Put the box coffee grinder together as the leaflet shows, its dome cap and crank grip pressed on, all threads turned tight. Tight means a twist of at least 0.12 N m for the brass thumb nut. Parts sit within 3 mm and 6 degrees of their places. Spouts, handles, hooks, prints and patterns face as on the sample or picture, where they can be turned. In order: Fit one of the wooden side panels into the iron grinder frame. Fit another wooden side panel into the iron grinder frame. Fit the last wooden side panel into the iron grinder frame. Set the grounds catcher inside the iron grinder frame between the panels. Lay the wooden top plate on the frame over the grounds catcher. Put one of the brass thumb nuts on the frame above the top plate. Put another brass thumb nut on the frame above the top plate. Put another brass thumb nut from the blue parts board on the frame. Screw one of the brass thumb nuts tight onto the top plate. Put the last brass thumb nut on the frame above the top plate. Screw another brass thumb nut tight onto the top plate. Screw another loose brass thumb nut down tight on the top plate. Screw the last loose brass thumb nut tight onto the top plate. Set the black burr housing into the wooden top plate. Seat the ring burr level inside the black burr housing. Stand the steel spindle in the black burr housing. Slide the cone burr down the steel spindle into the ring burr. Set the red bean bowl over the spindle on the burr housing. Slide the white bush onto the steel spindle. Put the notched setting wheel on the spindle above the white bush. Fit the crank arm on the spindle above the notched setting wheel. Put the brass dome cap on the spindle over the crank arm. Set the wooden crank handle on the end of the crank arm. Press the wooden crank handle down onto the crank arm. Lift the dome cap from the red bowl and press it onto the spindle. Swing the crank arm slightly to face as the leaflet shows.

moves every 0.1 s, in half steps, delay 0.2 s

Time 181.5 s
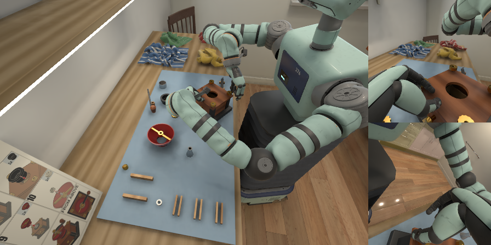C550 R553620390500600500531500405023t516513605i513561605m505536562e535596480 L519621388565568534544503410004t515470603i515444606m505463559e556615310

R476498487t496504500
R472500501t496502500
R478498513t497499500
R489498520t497496500
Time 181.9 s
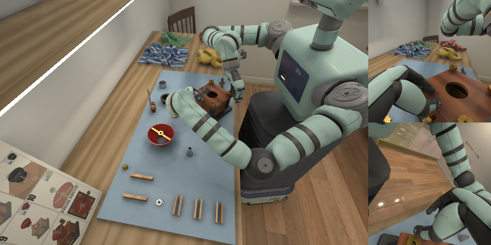C550 R551620386500600500531500405016t516520604i513561605m505536562e534597476 L519621388565568534544503410004t515470603i515443606m505463559e556615310

R497500522t498494501
R503500522t501492501
R511498520t502492501
R516498513t504493501
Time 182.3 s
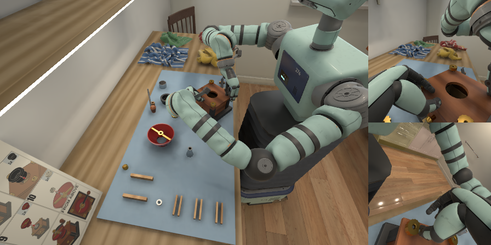C550 R547620389500600500531500405012t511524604i513561605m505536562e535597480 L519621388565568534544503410004t515470603i515443606m505463559e556615310

R512498508t506497500
Rt506499500
Rt505501500
Rt502503500
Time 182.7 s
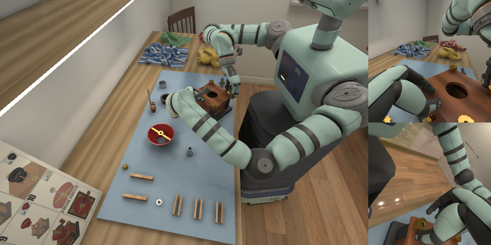C550 R549620393500600500531500405021t510515605i513561605m505536562e536597483 L519621388565568534544503410004t515470603i515444606m505463559e556615310

R504498496t499504500
R512498496
R518500493t498504500
R520500489
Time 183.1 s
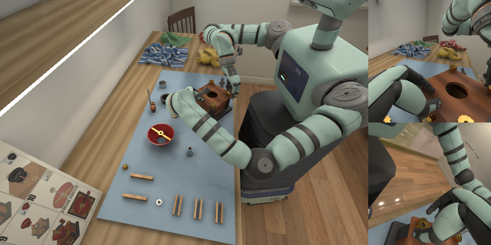C550 R549620393500600500531500405021t514515605i513561605m505536562e536597483 L519621388565568534544503410004t515470603i515444606m505463559e556615310

R517498481t500506499
R513498476t500508499
R507498470t499509499
R495498470t498508499
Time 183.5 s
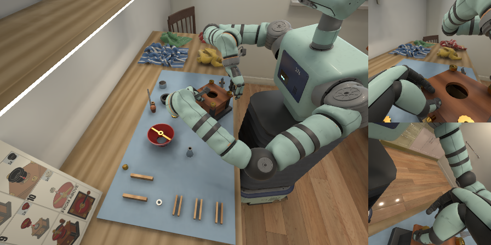C550 R553620392500600500531500405023t513513605i513561605m505536562e535597482 L519621388565568534544503410004t515470603i515444606m505463559e556615310

R483498475
R476500487t498502500
R474500499t500497500
R480498511t500496500
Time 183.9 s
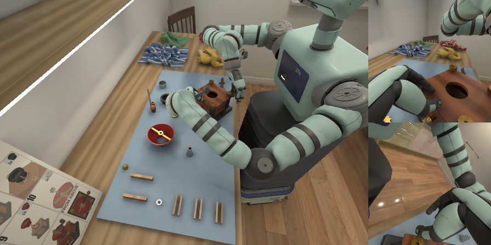C550 R553620387500600500531500405014t513522604i513561605m505536562e534596476 L519621388565568534544503410004t515470603i515444606m505463559e556615310

R489498518
R495498522t501494501
R503498522
R511498520t503493501
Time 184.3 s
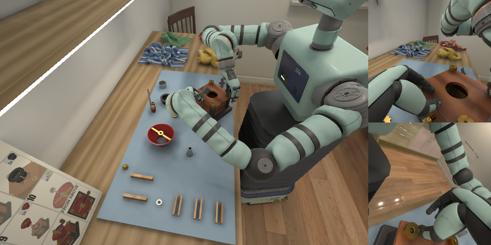C550 R547620388500600500531500405013t511523603i513561605m505536562e534597479 L519621388565568534544503410004t515470603i515443606m505463559e556615310

R519498515t505494501
R522500507t507497501
R524500497t506500501
R522498489t505502500
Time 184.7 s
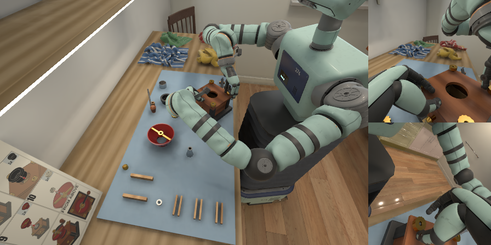C550 R549620393500600499531500405021t510515604i513561605m505536562e536597483 L519621388565568534544503410004t515470603i515444606m505463559e556615310

R518498485t503504500
R510498490t502505500
R504498494t501505500
Rt498504499
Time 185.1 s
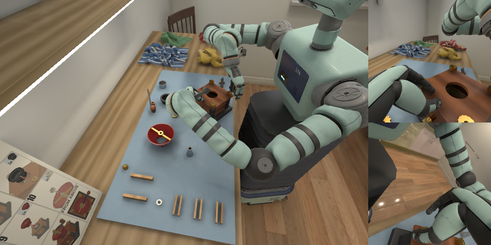C550 R553620392500600500531500405023t515513605i513561605m505536562e535596482 L519621388565568534544503410004t515470603i515444606m505463559e556615310

Rt497502499
R500498496
R504498486t497500500
R503498476e495508476
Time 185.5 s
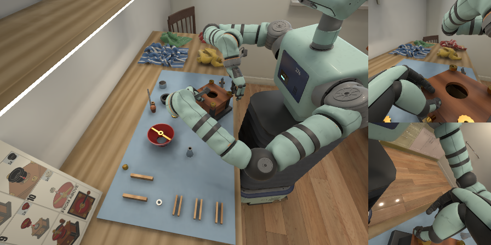C550 R553620391500600500531500405018t515518604i513561605m505536562e535596481 L519621388565568534544503410004t515470603i515444606m505463559e556615310

R495498472t497501500
R485498474t496501500
R487500482
Rt497500500 L508522496
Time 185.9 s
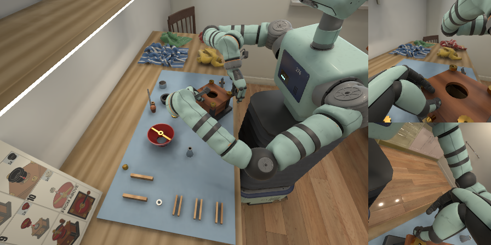C550 R553620387500600500531500405018t515518605i513561605m505536562e534597477 L519621388564568534544503410004t515470603i515444606m505463559e556614310

Rt500499500
Rt501500500
R498498500
R486498500t501500500
